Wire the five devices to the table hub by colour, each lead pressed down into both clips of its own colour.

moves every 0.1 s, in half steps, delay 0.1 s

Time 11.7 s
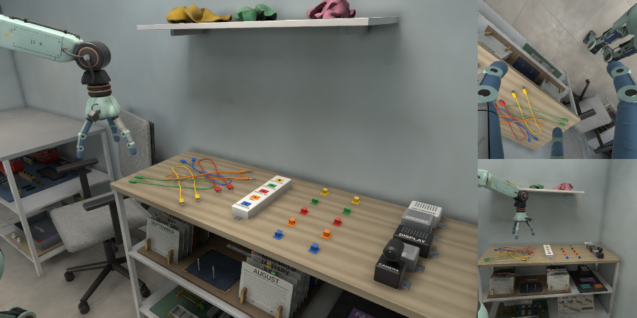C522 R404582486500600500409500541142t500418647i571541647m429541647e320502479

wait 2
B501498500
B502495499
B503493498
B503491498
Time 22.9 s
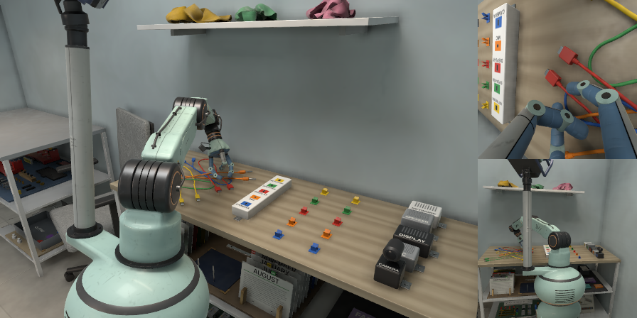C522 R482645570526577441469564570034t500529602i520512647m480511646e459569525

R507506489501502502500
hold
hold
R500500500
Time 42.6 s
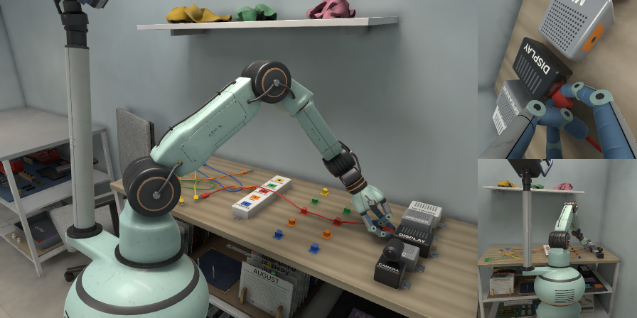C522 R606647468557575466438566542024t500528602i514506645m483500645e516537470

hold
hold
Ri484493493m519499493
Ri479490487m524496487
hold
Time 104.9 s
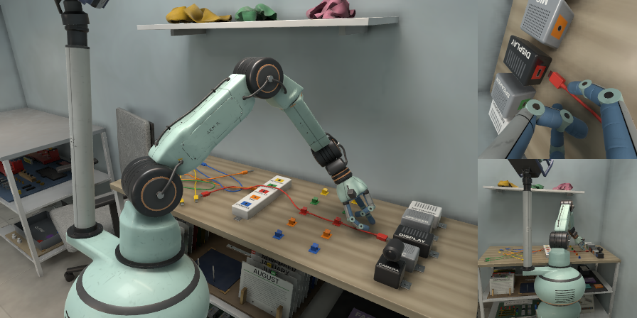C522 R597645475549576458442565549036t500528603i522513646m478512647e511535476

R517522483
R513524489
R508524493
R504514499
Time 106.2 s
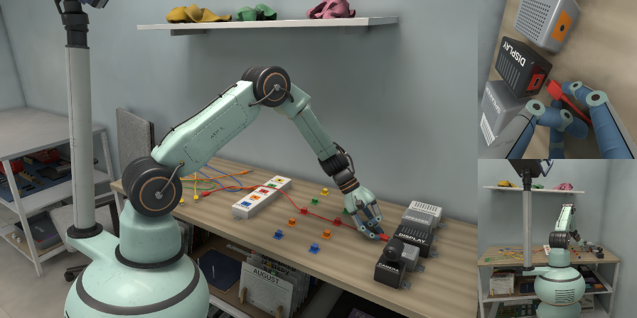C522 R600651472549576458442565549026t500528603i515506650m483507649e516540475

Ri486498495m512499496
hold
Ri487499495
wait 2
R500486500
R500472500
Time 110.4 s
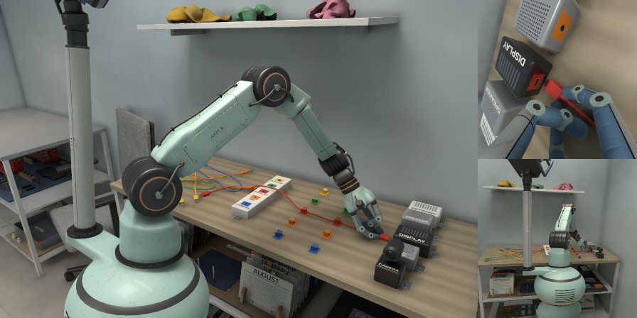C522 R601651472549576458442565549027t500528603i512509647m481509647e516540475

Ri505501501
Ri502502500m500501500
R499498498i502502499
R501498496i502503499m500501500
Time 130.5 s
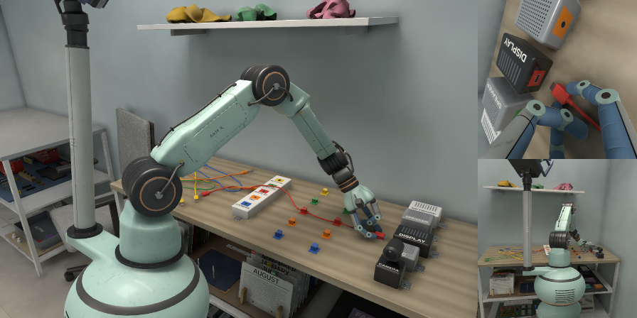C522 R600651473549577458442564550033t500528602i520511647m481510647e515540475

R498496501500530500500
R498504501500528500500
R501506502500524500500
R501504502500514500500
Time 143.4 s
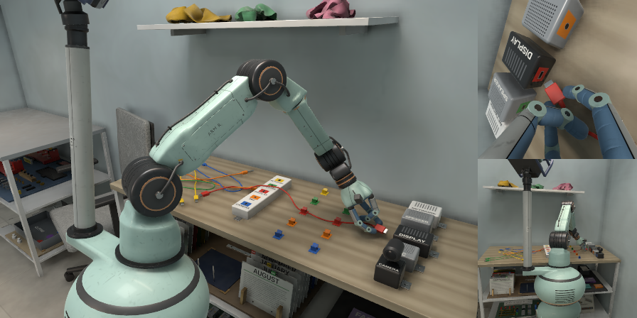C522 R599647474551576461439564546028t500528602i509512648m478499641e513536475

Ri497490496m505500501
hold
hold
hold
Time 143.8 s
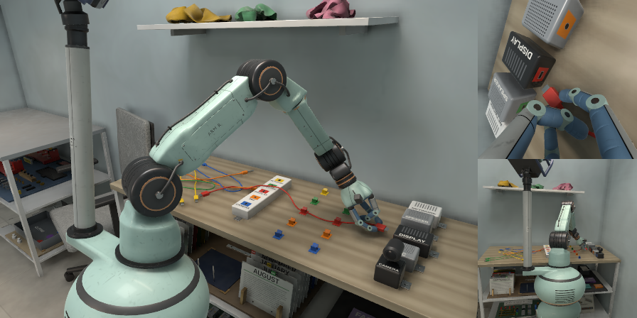C522 R599648474551576461439564546027t500528602i506507645m473501643e513536475

hold
R500512494
R500522489
R499522492
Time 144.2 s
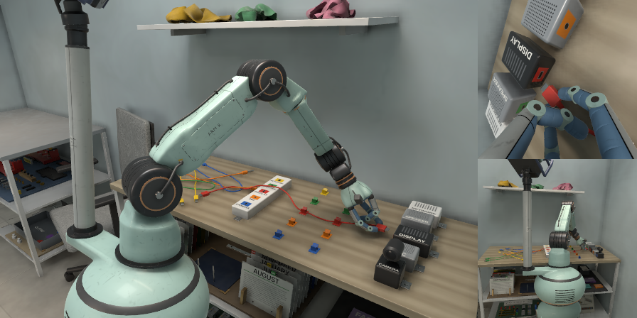C522 R599648474551576461439564546026t500528602i507506645m474500643e513537475

R499516496
R499510498
hold
hold
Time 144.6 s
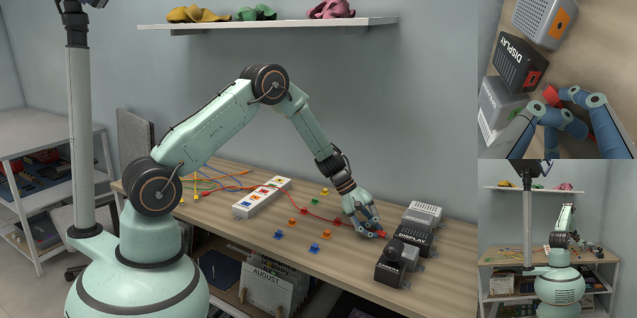C522 R599652473551576461439564546026t500528602i507506645m474500643e515539475

hold
Ri510505500m491505500
Ri510506499m488507498
Ri510506498m489506497
Ri510506497m491508500
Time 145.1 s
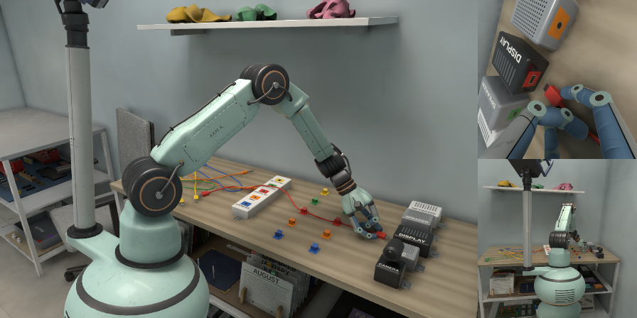C522 R599652473551576461439564546034t500528602i512509644m469503642e515539475

Ri510506497m497504502
Ri512507498m500502502
Ri517510501
Ri522514504
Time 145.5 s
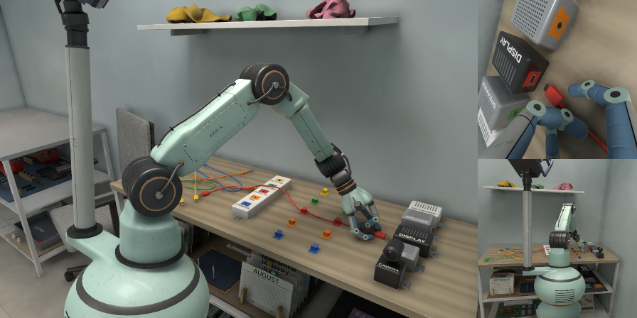C522 R599652473551576461439564546047t500528602i523514640m462509643e515539475

Ri519514504
Ri512513504
Ri505512504
Ri498511504
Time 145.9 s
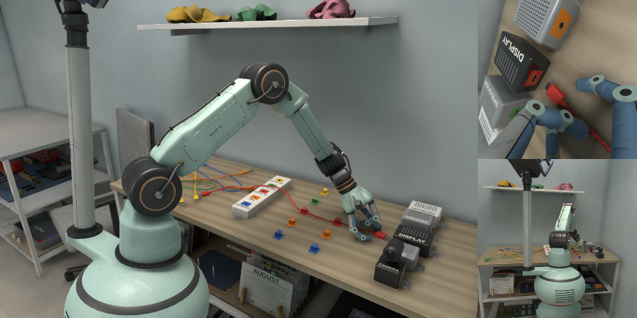C522 R599651473551576461439564546054t500528602i533517642m463509643e515539475

R499506498i492511504
R504498501500502500500i489511503
R510492503500506500500i489512503
R515492505502508499500i494512503
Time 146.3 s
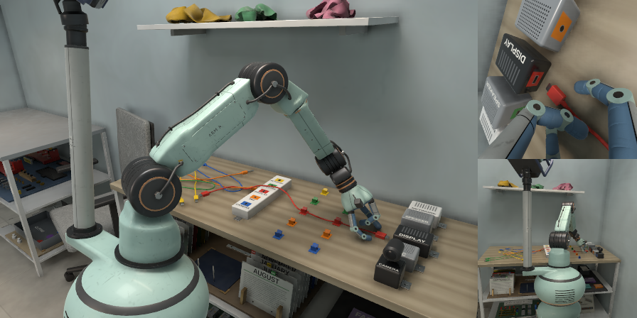C522 R599650473550577460439564547051t500528602i525521645m463509643e514538475

R517496507502506499500i503507503
Ri512501501
Ri518494498
Ri519489495
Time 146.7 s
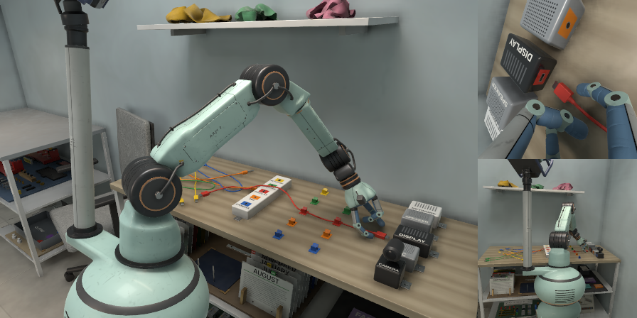C522 R601649474549577459441564549053t500528602i528524647m463509643e515539475

Ri512490495m501501501
Ri494495501m515503504
Ri486500504
Ri485501504m514500502
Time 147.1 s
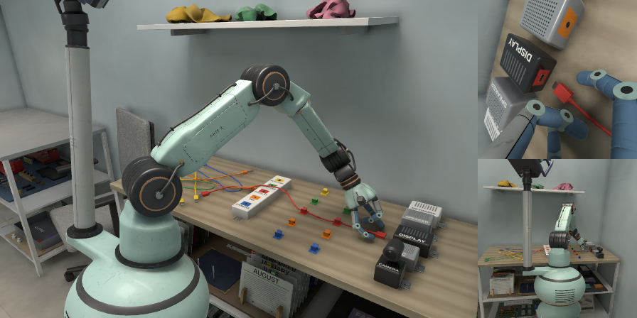C522 R601649473549577459441564549052t500528602i538514645m470512646e515540475

Ri485497501
Ri489496500m504499500
hold
hold
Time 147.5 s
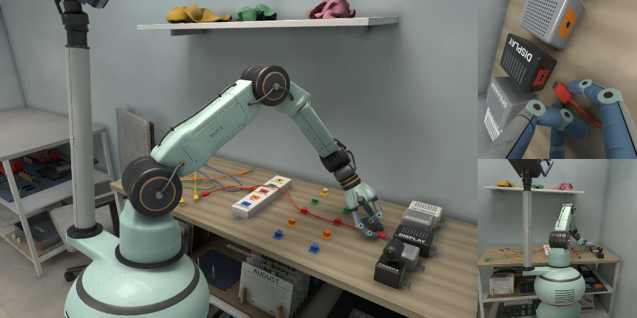C522 R601649474549577459441564549035t500528602i522512647m480511647e515540475

hold
hold
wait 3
R500504500
R502508499
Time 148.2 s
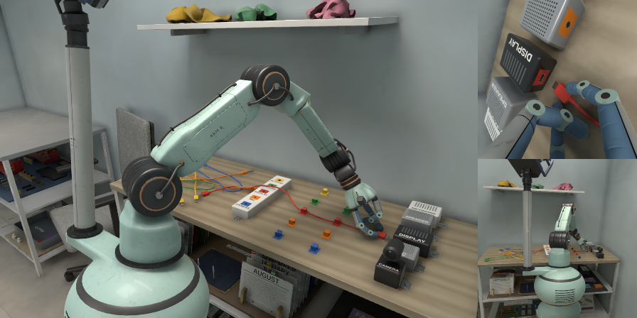C522 R601649474549577459441564549033t500528602i520511647m480511647e515540475

R502512499
R500510500
R500506500
hold
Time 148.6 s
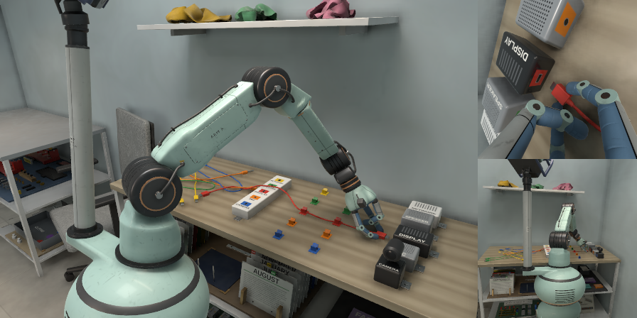C522 R602651473549577459441564549033t500528602i520511647m480511647e516541475

hold
Ri491496500m509496500
Ri485493497m514493497
Rm513493497
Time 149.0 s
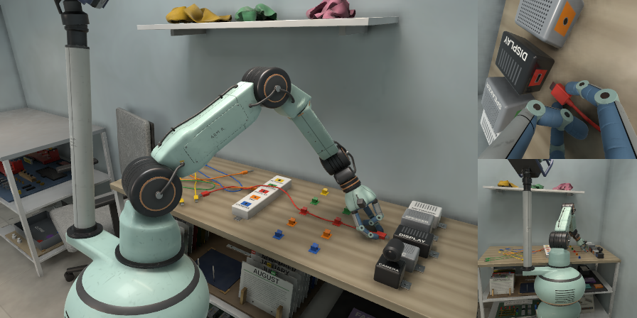C522 R602651473549577459441564549031t500528602i518510647m482510647e516541475

Rm511496497
Ri489499497m511499497
hold
hold
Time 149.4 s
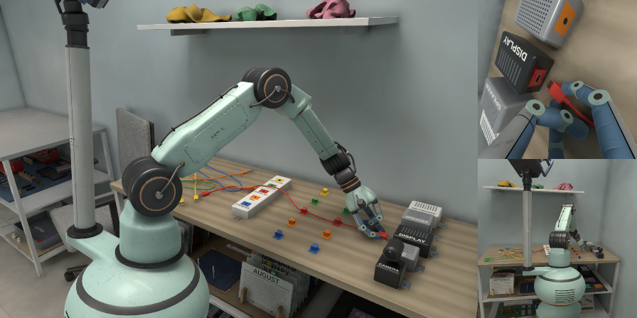C522 R602652473549577459441564549026t500528602i516506648m484506648e516541475

hold
hold
R494492502500496500500
R490486501500494500500
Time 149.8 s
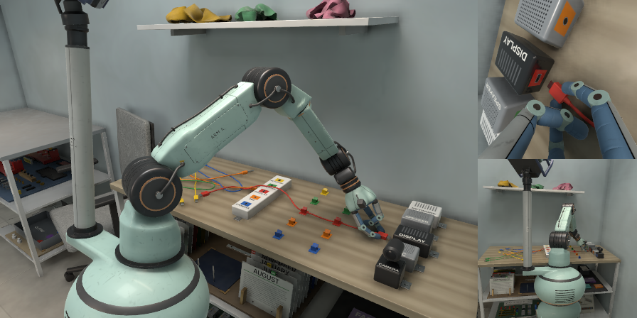C522 R602651473549577459441564549026t500528602i516506649m484506649e516541475

R488484502500494500500
R491486503500494500500
R494492502500496500500
hold
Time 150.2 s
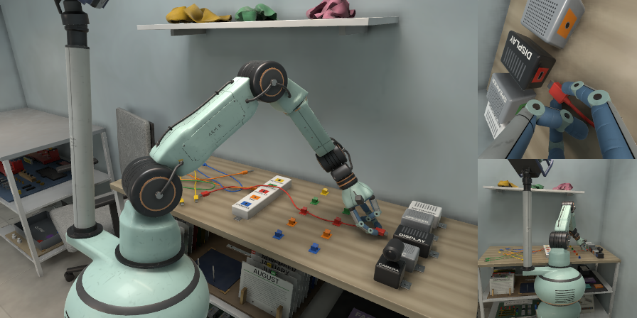C522 R599648474551577461439564546026t500528602i516506649m484506649e514537475

R502498499
hold
hold
hold
Ri482492490m518492490
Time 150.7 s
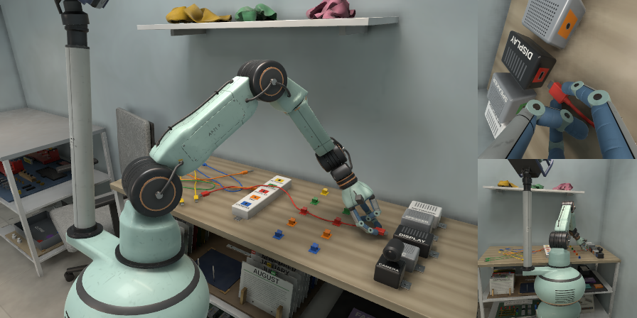C522 R599648474551577461439564546026t500528602i516506649m484506649e513537474

Ri481492489m519492489
Ri482494490
Ri482498492m519498492
Rm518499492
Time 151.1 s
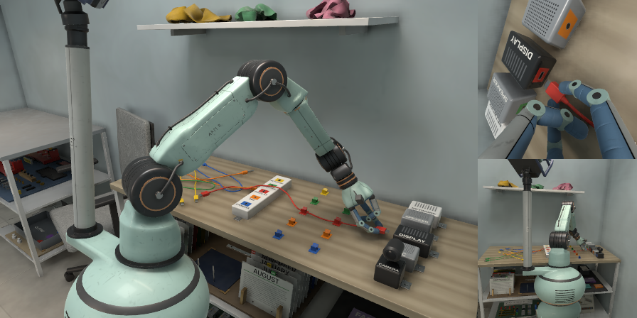C522 R599648474551577461439564546024t500528602i515502647m484502647e513537474

hold
hold
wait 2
Ri480495489m521495489
Rm521495488
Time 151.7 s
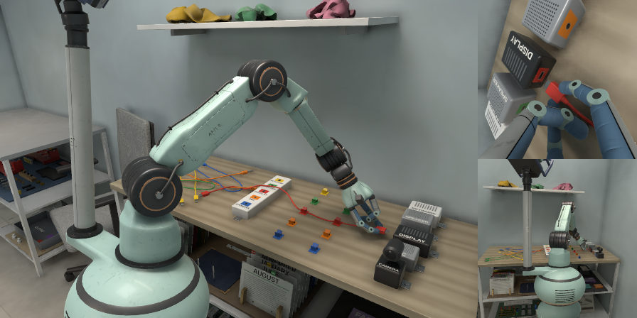C522 R599648474551577461439564546024t500528602i515502647m484502647e513537474

hold
Ri480498489m521497489
Rm520498490
hold
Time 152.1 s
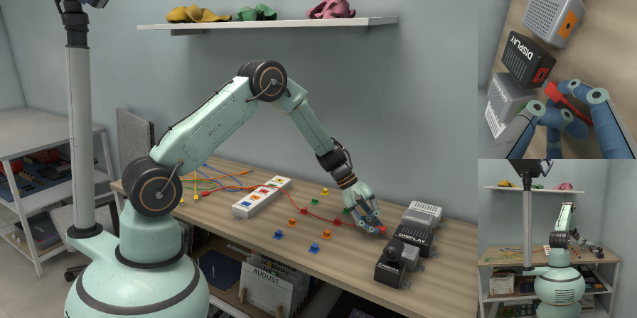C522 R599648474551577461439564546024t500528602i516500646m485500645e513537474

Ri479498490
hold
hold
Ri478497488m521497488
Ri478496487m522496487
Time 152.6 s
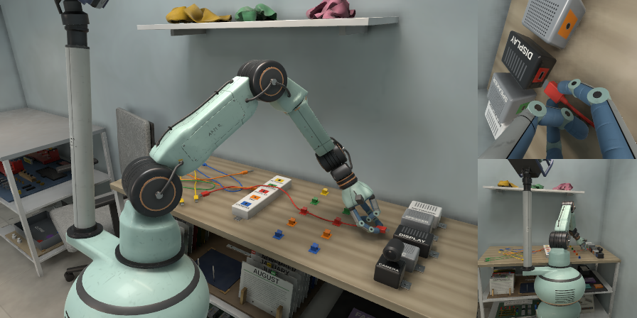C522 R599648474551577461439564546024t500528602i516500645m485500645e513537474

hold
Ri478497488m522497488
Ri478498489m522498489
hold
hold
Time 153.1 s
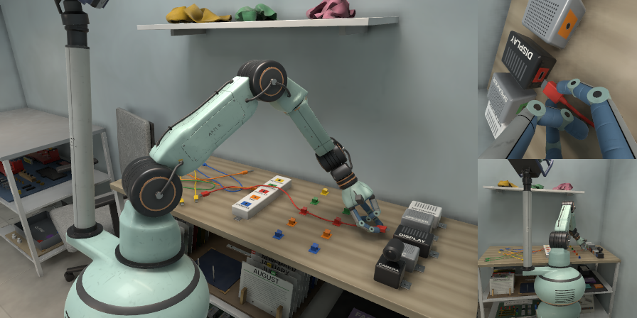C522 R599648474551577461439564546024t500528602i516498644m485499644e513537474

hold
hold
R503502497502500506500
R507504495506502511500
R509506495509502514500
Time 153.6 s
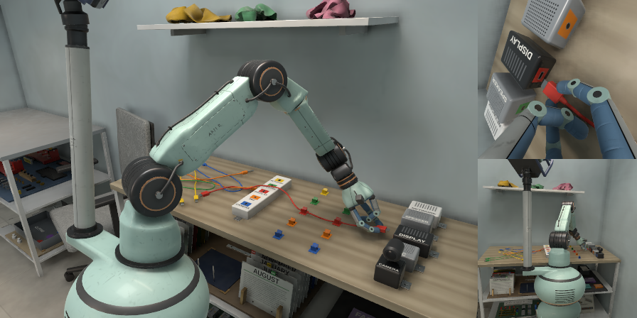C522 R600648474550578462438563546024t500528602i516498644m485499644e514537474

R509506495507502513500
R509504495505502509500
R509502495
R508500493
